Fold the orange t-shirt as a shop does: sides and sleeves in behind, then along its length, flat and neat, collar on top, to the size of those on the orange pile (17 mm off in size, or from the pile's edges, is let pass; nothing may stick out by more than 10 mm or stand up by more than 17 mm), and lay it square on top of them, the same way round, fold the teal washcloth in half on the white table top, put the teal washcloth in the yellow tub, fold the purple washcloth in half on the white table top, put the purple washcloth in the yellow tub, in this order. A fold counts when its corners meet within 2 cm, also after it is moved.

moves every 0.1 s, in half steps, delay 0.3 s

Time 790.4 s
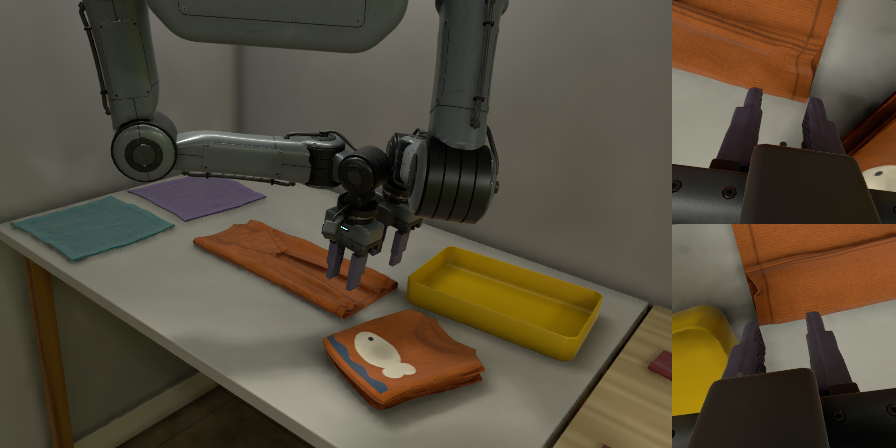C524 R529640522490599508423488563036e535566429 L508640497490599508577513437035e427578487

R509542491e495500502 L509540496
R508540493e497502505 L505540496
R506534496e499504506 L502534496
R503526499e500504504 L501526498
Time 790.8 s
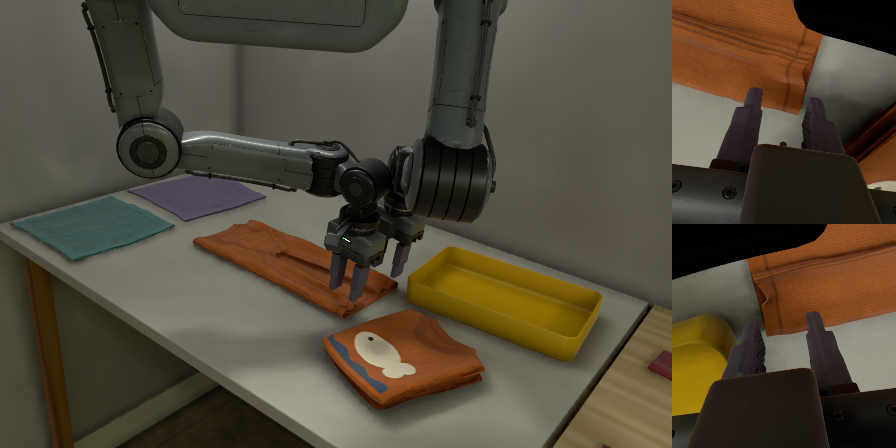C524 R531648520490599508423488563036e534566429 L510647496491599508577512437035e429578492

R502520501e500504504 L502520501
R500514500e501502503 L502514501
R500508500e502500501 L500508500
Re502500501 L499504497
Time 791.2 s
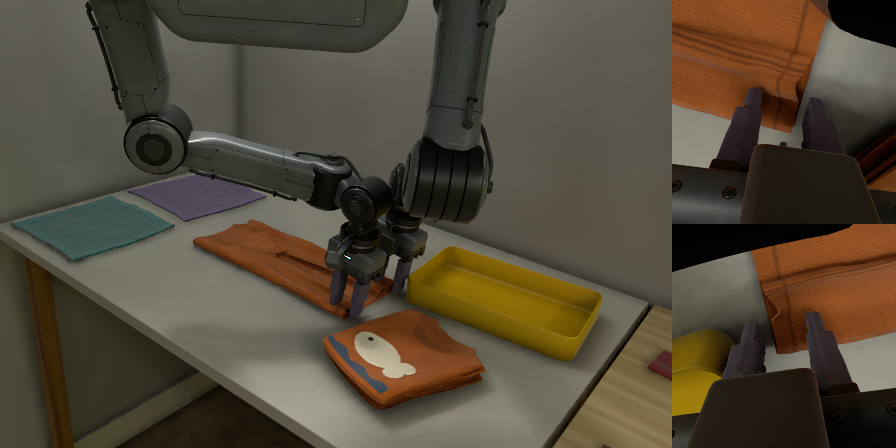C524 R531654519490599508423488563036e534566430 L510653496491599508577512437035e430577495

hold
hold
R500502500
R500504500 L500502500
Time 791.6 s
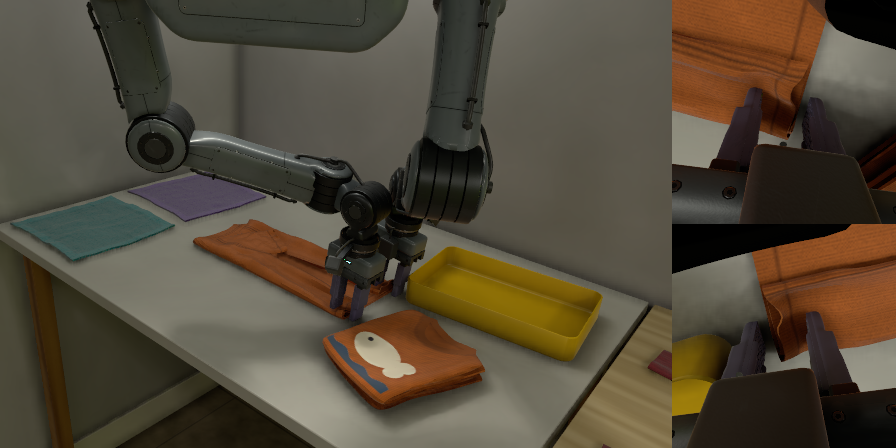C524 R532655519490599508423488563036e534567431 L511655496491599508577512437036e431577496

R500504500 L500506500
R500506500 L500506500
L500508500
hold
L500506500
R500504500
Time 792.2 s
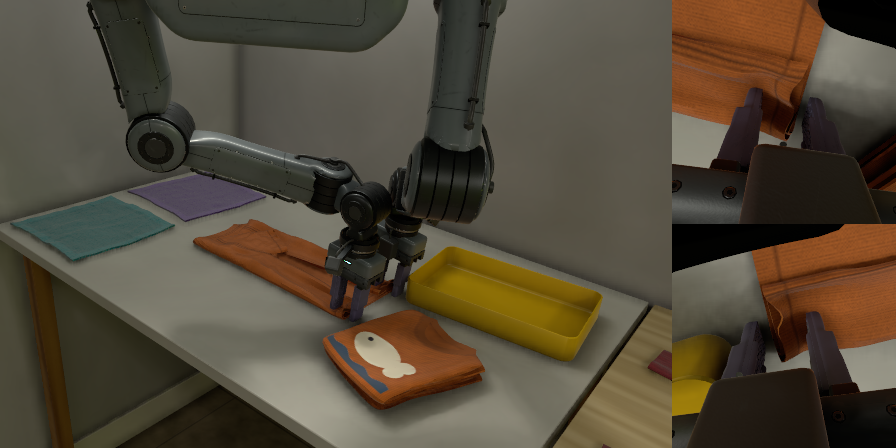C524 R531655519491599507423488563036e534567431 L511655495491599508577511437035e431577496

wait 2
R497504501502500501494 L497504501502500501496
R494504504504500502500 L495504504503500504500
R493504505504500505489 L492504507503500504490
R489504508 L489502508504500505500
R487502509504500505491 L489504508504500505493
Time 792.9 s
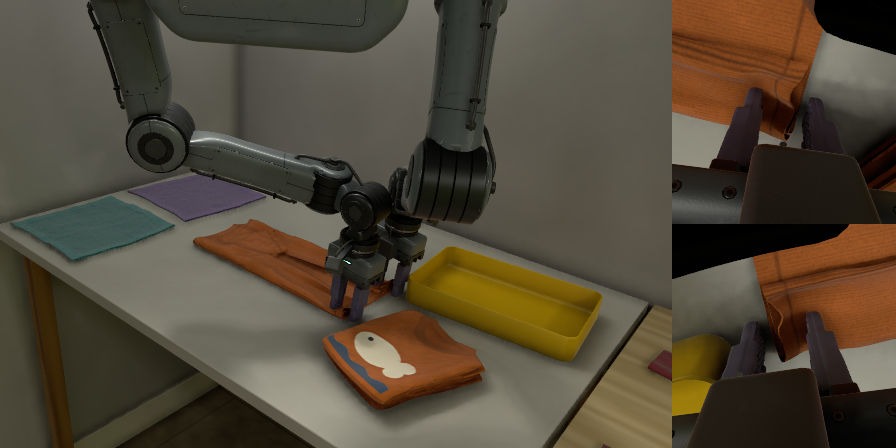C524 R531655519491599508423488563036e535567431 L511655495491599508576512437035e431577496

R489502508504500505500 L492504507504500505500
R494502504504500505493 L492504507503500504495
R495502506504500505500 L489504508503500504500
R493502505503502504496 L490504506504500505495
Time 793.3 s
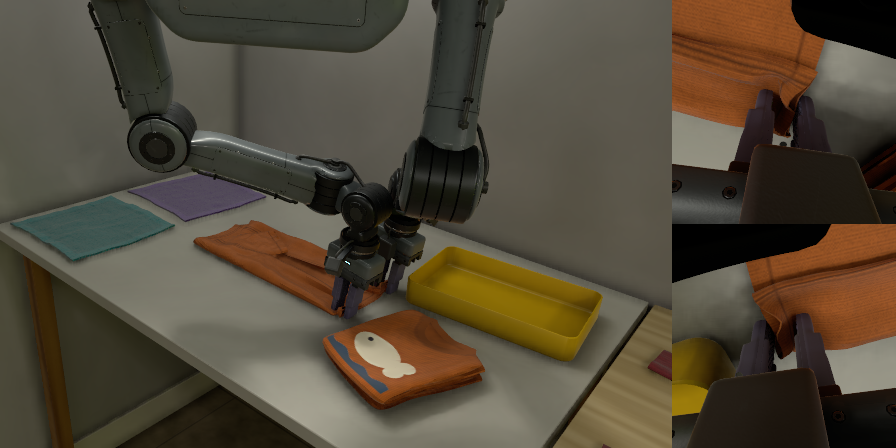C524 R530655520488599510424484563021e531566431 L510655496488599510576516437019e431577496

R493502505503500504500 L492506507504500505500
R496502503503500504496 L494506504503500504497
R499502502503500504500 L494506504503500504500
R497502501503500504500 L495506502503500504500
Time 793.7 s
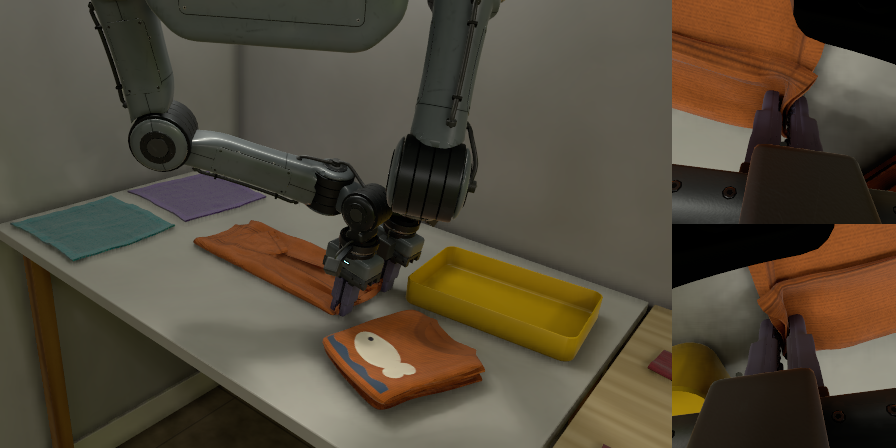C524 R529655522485598513424480562010e528566432 L508655498486598513575519437010e432577497

R497504501
hold
hold
L495506502
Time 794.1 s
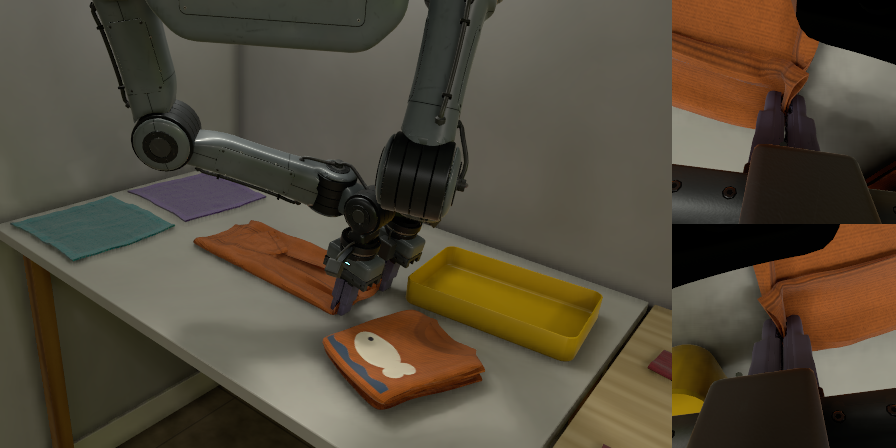C524 R529655522483597515425477562006e526566432 L508655498484598514575522437007e433576497

hold
hold
R499506502
hold
R499504502
L495508502
hold
L495506502
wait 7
L495508502
hold
L495506502
hold
hold
hold
hold
hold
L495508502
hold
R498506499 L495506502
hold
hold
R498504499
hold
hold
hold
R499506502 L495508502
hold
hold
R500504500 L495506502
hold
hold
hold
hold
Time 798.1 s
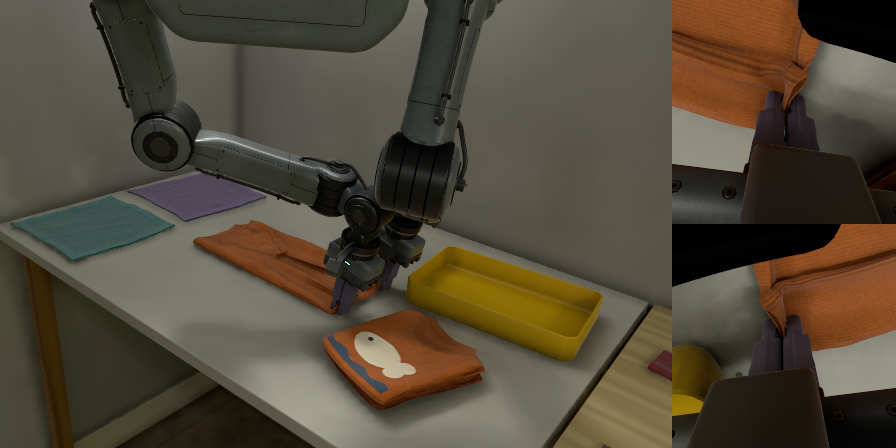C524 R529655522483597515425477562006e525566432 L508655498484598514575522437007e433576497

R497506501
hold
hold
R498504499 L495508502
hold
hold
R499506502 L496506500
hold
hold
R499504502
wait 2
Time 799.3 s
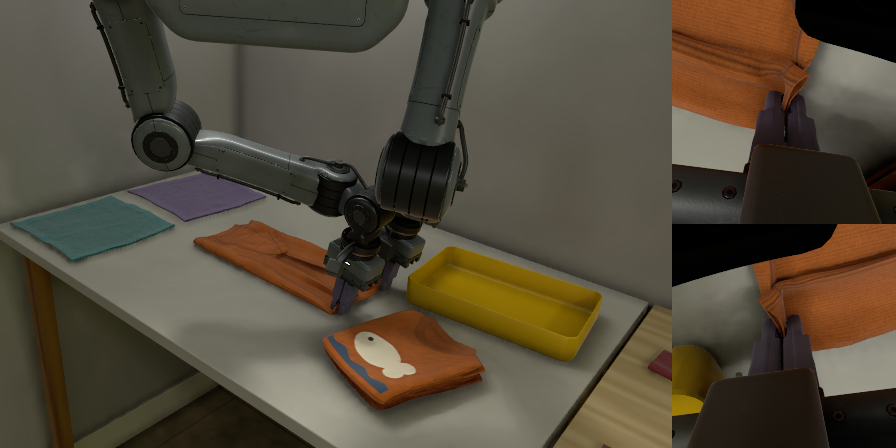C524 R529655522483597514425477562006e525566432 L508655498484598514575522437007e433576497

R497500501 L494502504
R494496504 L490498506
R489488508498500499500 L487490509498500499500
R486480513497500496500 L483482511
R482472518 L480472517497498496500
R478466520497500496500 L477466519497500496500
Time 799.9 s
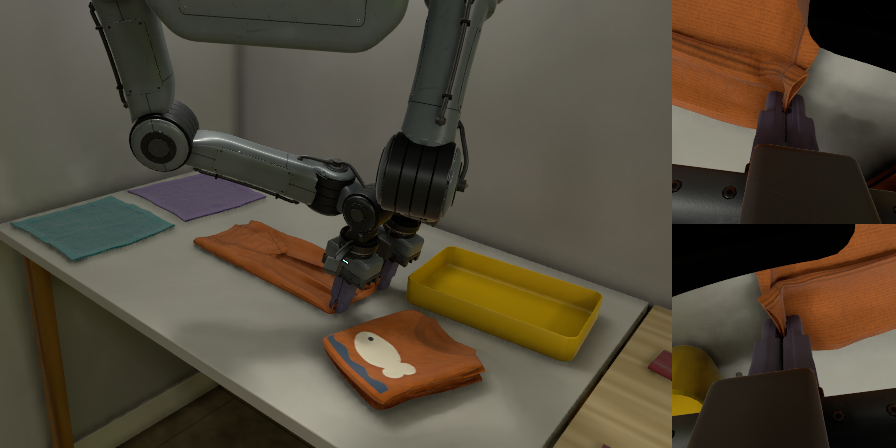C524 R528654522483597514425478562006e526566432 L507655499484598514575522437005e432577497

R472462524497500496500 L473464522497500496500
R472460524497500496500 L474462525497500496500
R472462524496500495500 L472462524497500496495
R472464524496500495500 L472464524497500496500
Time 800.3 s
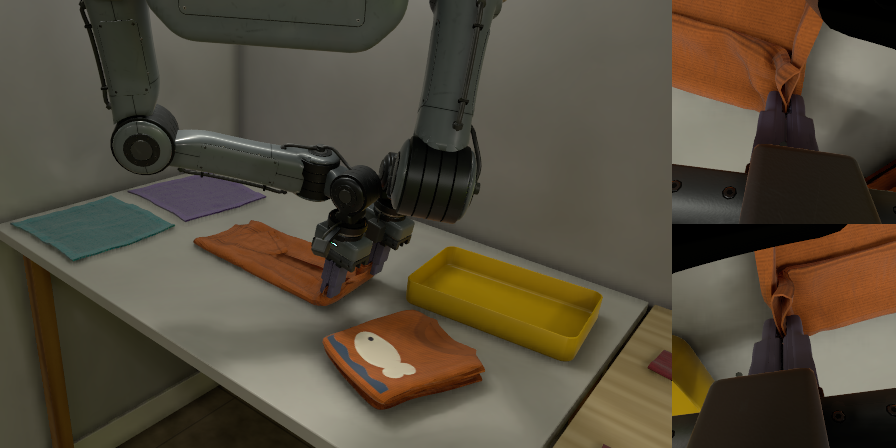C524 R523648526485598512424481563006e530567433 L502648502486598512575519437005e425578495

R472464524497500496500 L472464524497500496500
R472464524497500496500 L472466524497500496500
R472466524497500496500 L472468524496500495500
R474468525496500495500 L472468524
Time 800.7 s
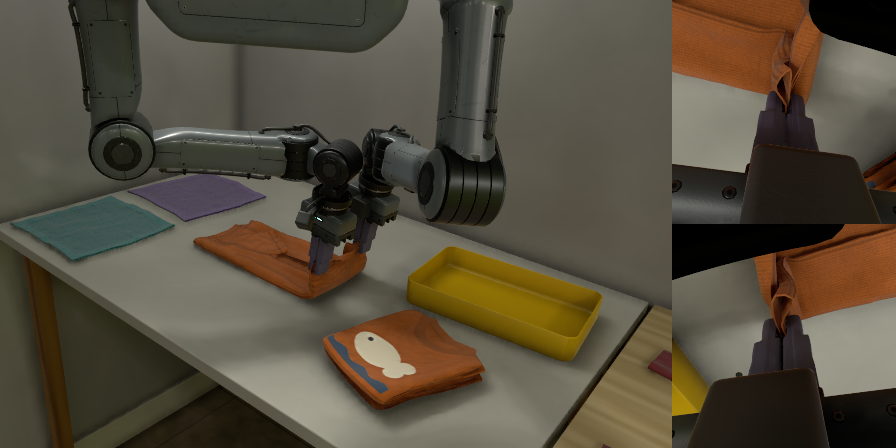C524 R517639532489599510424485563006e541571438 L496639508489599510576514437004e417578488

R472470524 L472470524497500496500
R472472524497500496500 L474472525497500496500
R473474522496500495500 L472474524497500496500
R475474523496500495500 L474474525497500496500e511496456
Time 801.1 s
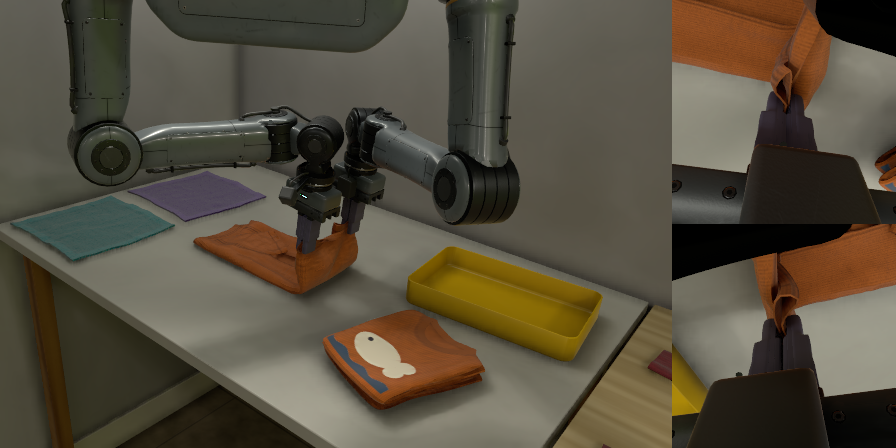C524 R510631538492599507424489563006e548575450 L489631514493600507576510436004e413578477

R471474526496500498500 L472474524497500496500e517494457
R470474523496500498500 L473474522497500496500e517494462
R470474523496500495500 L472476524497500496500e517494466
R472476524496500495500 L472478524496500498500e523494469
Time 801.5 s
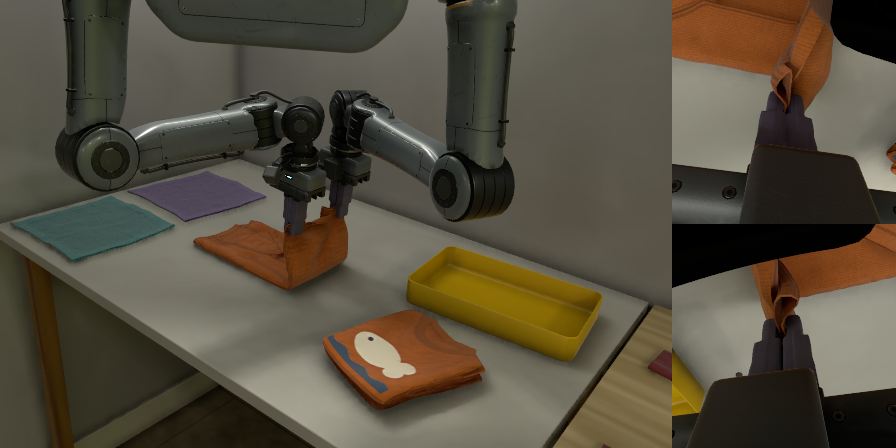C524 R505626542495600505423493564006e549577458 L484626519496600504577506436004e414577470

R474478525497500496500e491502549 L475478523496500498500e525492472
R476480521497500496500 L476480521497500496500e525492477
R480482517 L480482517497500496500e523494482
R483486511498500499500 L485486512e520496488
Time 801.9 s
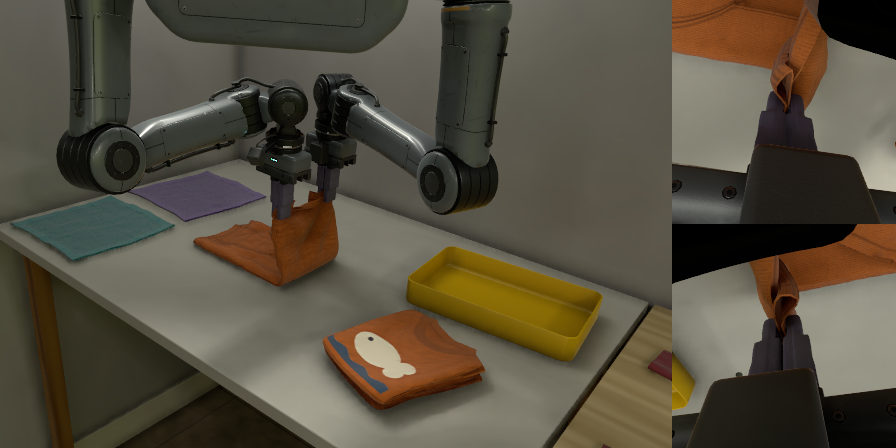C524 R498620548498600502423497564006e546578468 L477621524498600502577503436004e418576462

R489492508 L489492508e513498493
R495494506499500497500 L495496506498500499500e507498495
L498498504e504498497
Le501500498
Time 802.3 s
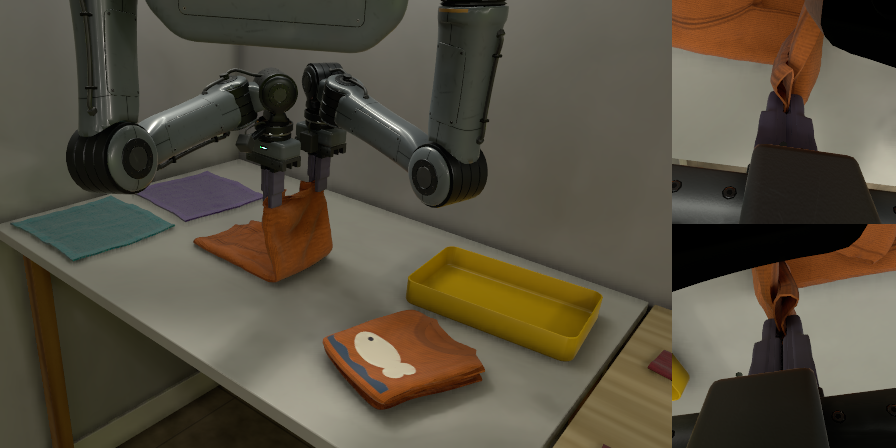C524 R494616551499600500423499564006e544579477 L473617528500600500577500436004e424574457

hold
hold
hold
hold
R500498500 L500498500
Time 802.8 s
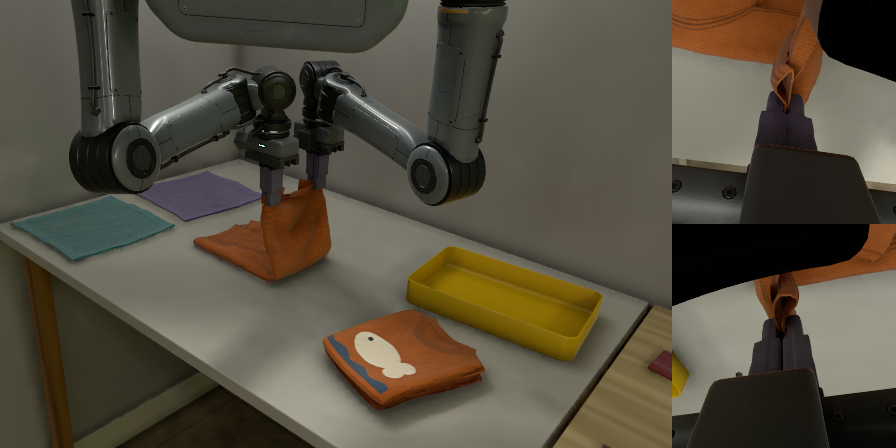C524 R494616551500600500423500564006e544579478 L473617528500600499577499436004e425574457

R500488500e498486499 L500488500e501486498
R499472502e498470499 L500472500e499470497
R499466502e498464499 L500466500e498462499
R500472500e500470500 L500472500e498470499
Re501484498 L500486500e498484499
Le501496498
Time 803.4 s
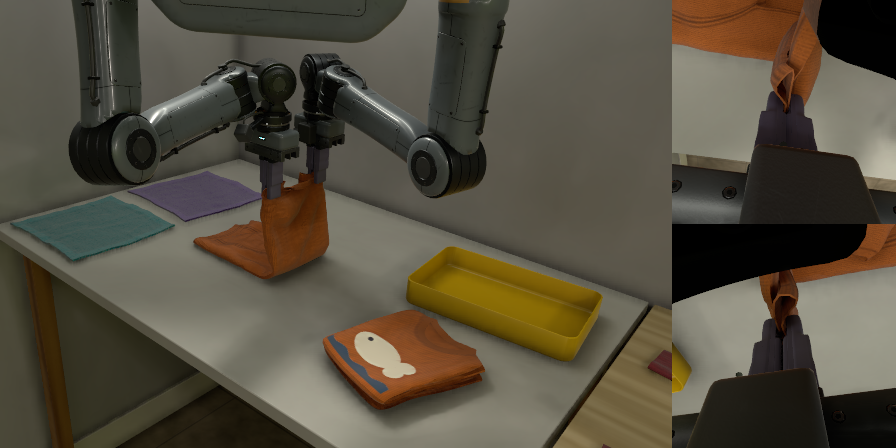C524 R494612552500600500423500564006e543576478 L473612528500600500577499436004e425571457

R500500500
hold
hold
hold
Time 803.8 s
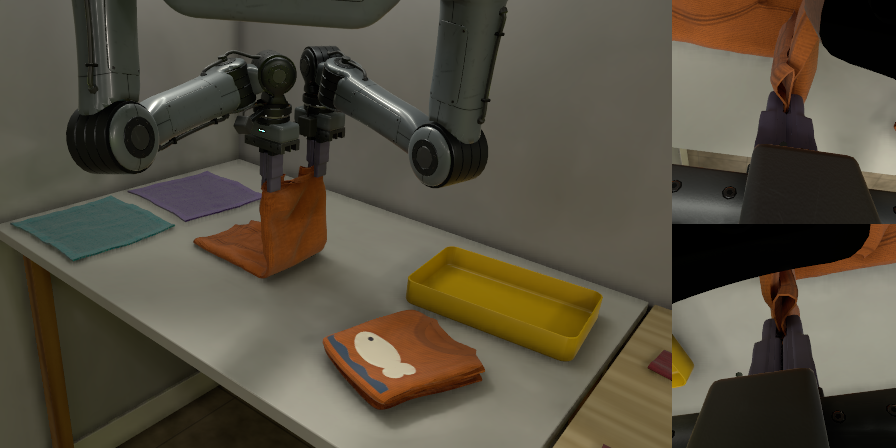C524 R494609551500600500423500564006e543571478 L473610528500600499577499436004e425567457

hold
R504500497 L501500498 B501500503
R507500495500502500500 L504500497501502498500 B501499508
R512500495500506500500 L505500498501506498500 B502498512
R513500493500508500500 L509500496500508500500 B502497515
R515500492500506500500 L511500497500506500500 B503497518
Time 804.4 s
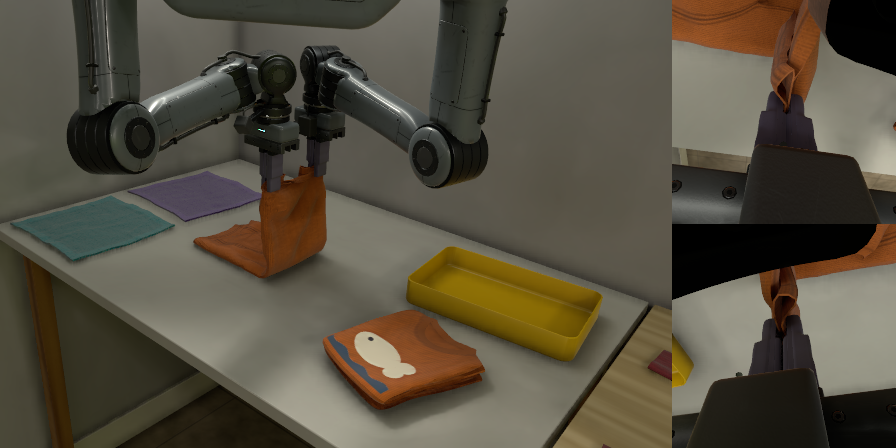C524 R494609551500600500423500564006e543572478 L473610528500600500577499436004e425567457

R515500492500506500500 L508500497500506500500 B503497518
R513500493500506500500 L508500497500506500500 B503498516
R510500494500506500500 L505500498500506500500 B502498513
R506500496 L503500499 B501499508
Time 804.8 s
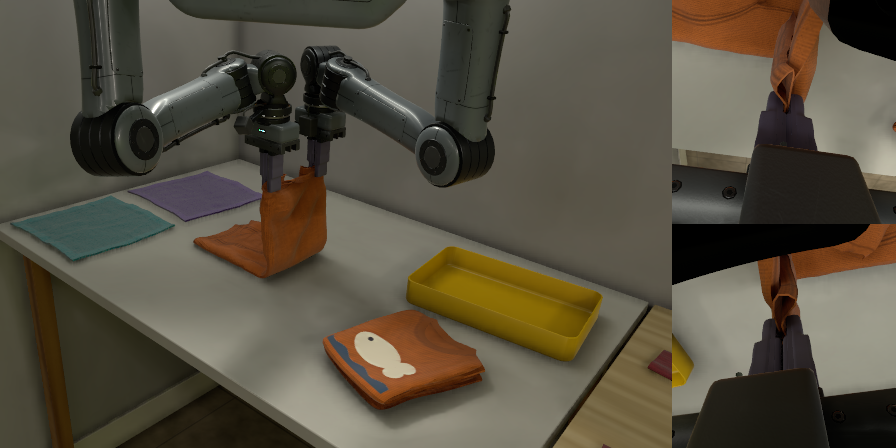C524 R494609551500600500423500564006e547572480 L473610528501600500577499436004e427567456

B500500503
hold
hold
hold
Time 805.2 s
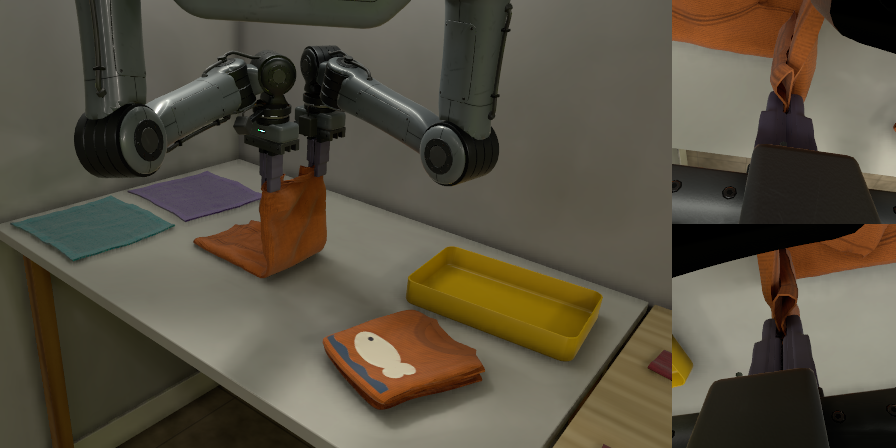C524 R494609552500600500423500564006e548571481 L473610528501600500577499436004e428567455

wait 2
R500502500e501494498 L500502500e495494502
Re500484496 Le487486507
Re501474494 Le482478509
Re501470494 Le479474510
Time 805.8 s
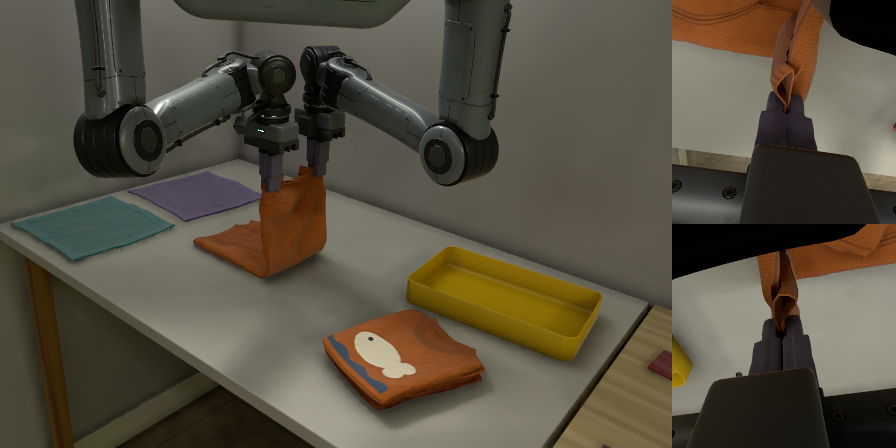C524 R494609552500600500423500564006e548571481 L473610528501600500577500436004e427567455

R500500500e499470493 Le479474510
Re498474495 L500500500e484478510
R500498500 L500498500e490486506
hold
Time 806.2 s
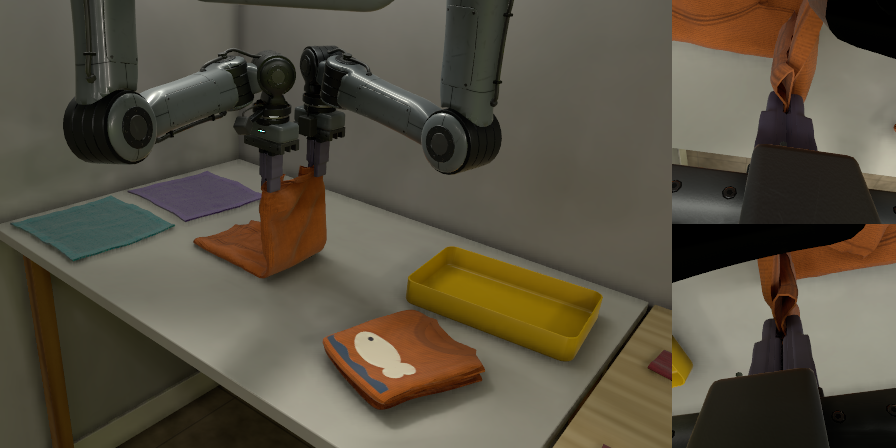C524 R494609552500600500423500564006e548566480 L473610528500600500577500436004e424563457

R501500498
hold
hold
hold
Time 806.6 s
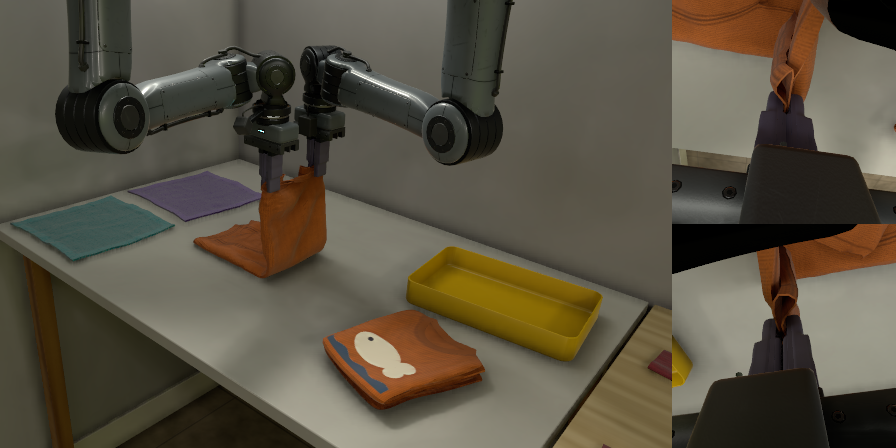C524 R494609552500600500423500564006e548563480 L473610528501600500577500436004e421560459

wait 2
B500500501
R503500499500502500500 L503500499500502500500 B500500503
R504500497 B501499505
R506500496500502500500 L503500499500502500500 B501499506
R508498497500504500500 L504500500500504500500 B501499507
R507500495500504500500 L504500497500504500500 B502499509
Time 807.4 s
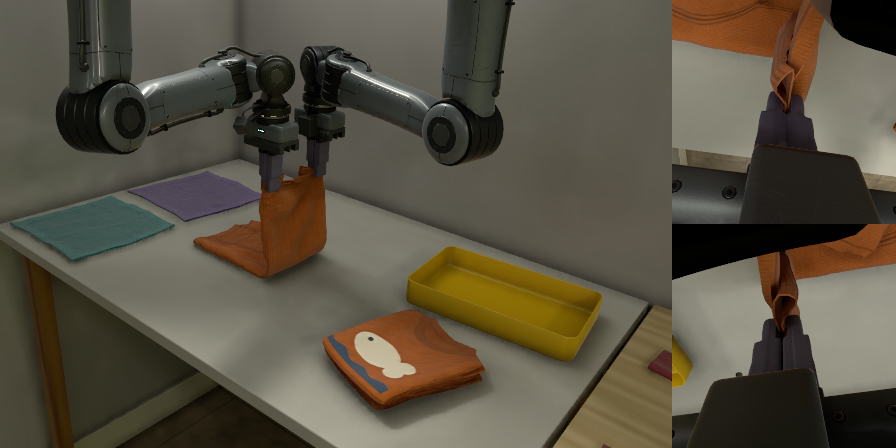C524 R494609551500600500423500564006e548563479 L473610528501600500577500436004e422560458

R509500496500504500500 L506500496500504500500 B502498511
R512500495500506500500 L508500497500506500500 B502498513
R513500491500506500500 L508500497498506499500 B502498514
R512500490500506500500 L506500496498506499500 B503498515
